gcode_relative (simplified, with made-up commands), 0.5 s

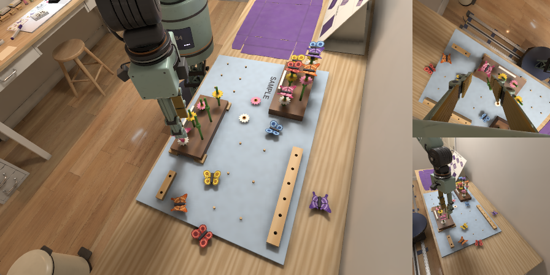R 803 136 1022, 0 0 -100, -100 -7 0, 60. Base. Camera 1179 317 1531, -53 -17 -83, -7 99 -15

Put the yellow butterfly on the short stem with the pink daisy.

G91 G1 X20.7 Y16.0 Z-2.4 A0.3 B-0.3 C36.1 S59.7
